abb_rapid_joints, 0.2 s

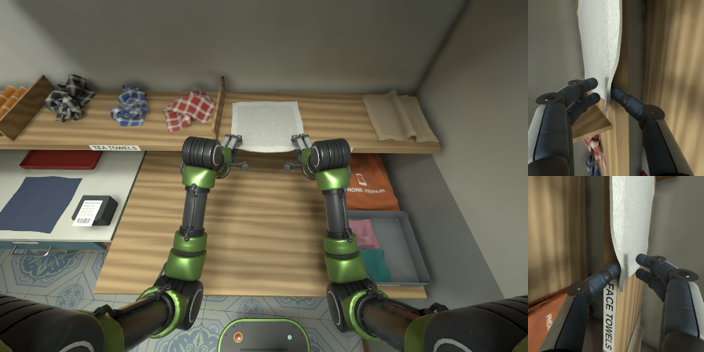R joints -9 11 117 2 -104 -5, 641 -113 365, 86 23 -46, 44 12 89, 20, tips 0 -2 146, 12 36 147, -12 35 146. L joints -11 12 116 3 -104 -6, 643 95 366, 85 -27 -46, -44 14 -89, 15, tips 0 1 146, 12 -33 147, -12 -30 146. Torso joints 772. Base. Head 0 54. Camera 107 0 968, 58 0 -82, 0 -100 0
T_ROB_R: MoveAbsJ [-9.2,10.7,116.7,2.2,-104.4,-5.0], vmax, fine, tool0;
T_ROB_R: g_MoveTo 19.9;
T_ROB_R: Set_thumb [0.0,-1.5,145.6];
T_ROB_R: Set_index [11.5,35.6,146.5];
T_ROB_R: Set_middle [-11.5,35.2,146.4];
T_ROB_L: MoveAbsJ [-10.6,11.7,115.5,2.9,-104.5,-5.8], vmax, fine, tool0;
T_ROB_L: g_MoveTo 15.4;
T_ROB_L: Set_thumb [0.0,1.1,145.6];
T_ROB_L: Set_index [11.5,-33.3,146.8];
T_ROB_L: Set_middle [-11.5,-29.7,146.5];
Set_torso [772.5];
Set_base [0.0,0.0,0.0];
Set_head [0.0,54.5];

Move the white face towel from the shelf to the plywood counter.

T_ROB_R: g_MoveTo 15.4;
T_ROB_R: Set_thumb [0.0,-1.4,145.7];
T_ROB_R: Set_index [11.5,30.6,146.5];
T_ROB_R: Set_middle [-11.5,30.2,146.4];
T_ROB_L: g_MoveTo 10.9;
T_ROB_L: Set_index [11.5,-28.3,146.9];
T_ROB_L: Set_middle [-11.5,-24.6,146.5];
Set_base [0.1,-0.1,0.0];
